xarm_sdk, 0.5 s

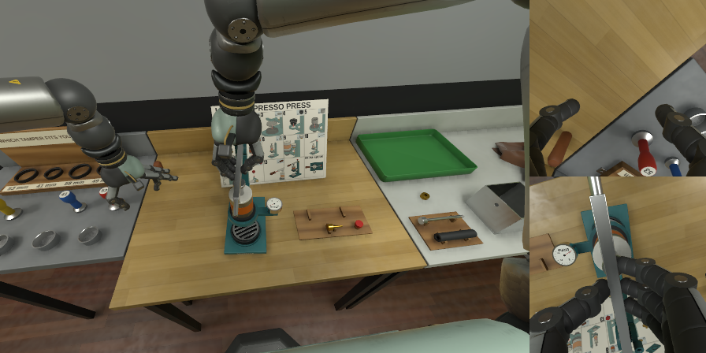R 468 10 307, 0 9 -100, 18 98 9, 6, tips 0 -15 144, 23 7 146, 0 9 147, -23 11 145. L 547 304 147, 3 1 -100, -64 77 -1, 74, tips 0 47 145, 23 -102 129, 0 -45 146, -23 -101 131. Base. Camera 134 -9 642, 66 -9 -74, -13 -99 0
right.set_servo_cartesian([468.5, 10.1, 307.1, 174.9, -0.9, 169.6])
right.set_gripper_position(39)
right.move_thumb(0.0, -14.9, 144.0)
right.move_index(23.0, 7.3, 146.2)
right.move_middle(0.0, 8.6, 146.8)
right.move_ring(-23.0, 11.1, 144.9)
left.set_servo_cartesian([546.9, 303.8, 147.1, -179.2, 1.6, -140.4])
left.set_gripper_position(502)
left.move_thumb(0.0, 47.0, 145.1)
left.move_index(23.0, -102.4, 129.3)
left.move_middle(0.0, -45.2, 146.4)
left.move_ring(-23.0, -100.9, 130.7)
base.move(0.0, 0.0, 0.0)

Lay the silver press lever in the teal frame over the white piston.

right.set_servo_cartesian([465.0, 10.3, 291.7, 175.2, -3.6, 169.6])
right.set_gripper_position(0)
right.move_thumb(0.0, 7.1, 133.0)
right.move_index(23.0, -3.8, 141.2)
right.move_middle(0.0, -10.3, 137.8)
right.move_ring(-23.0, 1.9, 141.4)
left.set_servo_cartesian([547.1, 304.0, 147.0, -179.2, 1.6, -140.4])
left.set_gripper_position(505)
left.move_thumb(0.0, 46.8, 144.8)
left.move_index(23.0, -102.8, 128.8)
left.move_middle(0.0, -46.1, 146.3)
left.move_ring(-23.0, -103.2, 128.5)
base.move(0.0, 0.2, 0.0)
